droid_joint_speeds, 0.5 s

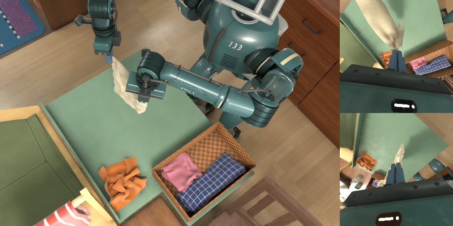R joints 127 35 -102 84 -60 94 94, 487 -155 288, 9 13 -99, -70 -70 -15, 2. L joints 127 17 -102 76 124 -89 -78, 483 30 286, 8 -13 -99, -69 71 -15, 2. Torso joints 247. Base. Camera 734 437 1212, -28 -31 -91, -79 61 4

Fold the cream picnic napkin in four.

[0.06, 0.10, 0.01, 0.16, 0.09, 0.11, 0.09, 0.95, -0.02, 0.02, 0.13, 0.11, 0.04, -0.12, -0.51, 1.00, 0.001, 0.000, 0.000, 0.000]
